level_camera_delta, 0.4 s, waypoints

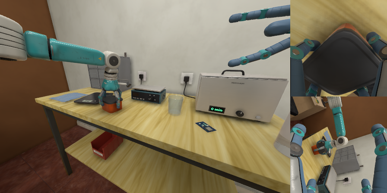R 180 -71 197, -93 7 36, 30 -40 86, 126, tips 0 -73 123, 72 0 123, 0 72 123, -72 0 123. L -185 187 490, -14 98 12, 76 19 -62, 111, tips 0 64 123, 46 0 123, 0 -60 123, -45 0 123. Camera 232, 0 31 95, 100 0 0

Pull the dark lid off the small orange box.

R500500500500500500500 L500500500500500500475t500456494i451500479m500556487r548500479
